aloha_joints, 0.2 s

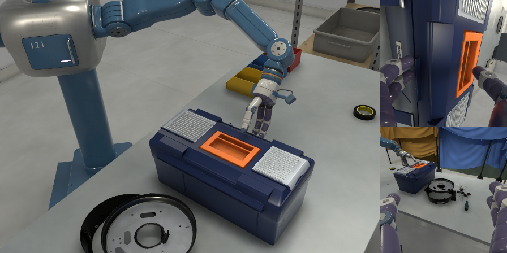R joints 171 66 106 24 -50 -19, 544 -254 370, 41 90 -14, 91 -40 8, 126, tips 0 -75 146, 12 74 147, -12 74 147. L joints 147 68 62 -3 -60 86, 573 580 192, 57 -47 -67, 48 -47 74, 87, tips 0 52 146, 12 -51 147, -12 -52 146. Torso joints 648. Camera 1366 344 853, -79 7 -61, 12 99 -5
[2.572, 1.193, 1.074, -0.056, -1.053, 1.494, 0.69, 0.000, 0.052, 0.146, 0.012, -0.051, 0.147, -0.012, -0.052, 0.146, 2.981, 1.152, 1.852, 0.413, -0.869, -0.339, 1.00, 0.000, -0.075, 0.146, 0.012, 0.074, 0.147, -0.012, 0.074, 0.147, 0.648]

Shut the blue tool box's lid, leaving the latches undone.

[2.589, 1.215, 1.061, -0.082, -1.075, 1.494, 0.67, 0.000, 0.052, 0.145, 0.012, -0.049, 0.147, -0.012, -0.052, 0.146, 2.980, 1.151, 1.852, 0.414, -0.867, -0.340, 1.00, 0.000, -0.075, 0.146, 0.012, 0.074, 0.147, -0.012, 0.074, 0.147, 0.649]
